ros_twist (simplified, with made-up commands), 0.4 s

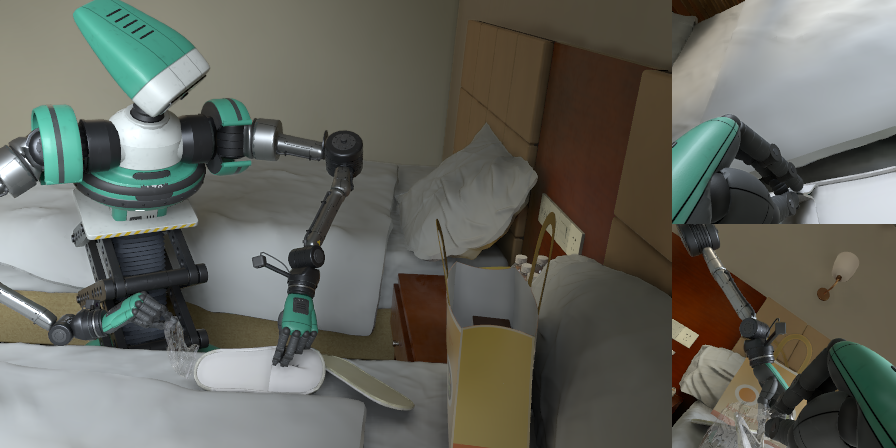R 419 -42 108, 39 82 -41, 21 35 91, 0, tips 15 37 126, 17 50 125, 7 45 63, -10 43 56, -22 42 51. L 606 130 74, -4 -26 -96, -94 35 -5, 0, tips 13 -40 124, 23 -52 126, 6 -54 125, -10 -43 56, -22 -42 51. Camera 1709 -419 819, -81 49 -34, 50 86 5

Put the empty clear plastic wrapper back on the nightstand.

right_twist: {linear: {x: 0.000, y: 0.000, z: 0.000}, angular: {x: 0.00, y: 0.00, z: 0.00}}
right_gripper: {position: 0.000}
right_thumb: {thumb_x: 0.000, thumb_y: 0.000, thumb_z: 0.000}
right_index: {index_x: 0.000, index_y: 0.000, index_z: 0.000}
right_middle: {middle_x: 0.000, middle_y: 0.000, middle_z: 0.000}
right_ring: {ring_x: 0.000, ring_y: 0.000, ring_z: 0.000}
right_little: {little_x: 0.000, little_y: 0.000, little_z: 0.000}
left_twist: {linear: {x: 0.001, y: -0.001, z: -0.008}, angular: {x: 0.00, y: 0.00, z: 0.00}}
left_gripper: {position: 0.000}
left_thumb: {thumb_x: 0.000, thumb_y: 0.000, thumb_z: 0.000}
left_index: {index_x: 0.000, index_y: 0.000, index_z: 0.000}
left_middle: {middle_x: 0.000, middle_y: 0.000, middle_z: 0.000}
left_ring: {ring_x: 0.000, ring_y: 0.000, ring_z: 0.000}
left_little: {little_x: 0.000, little_y: 0.000, little_z: 0.000}
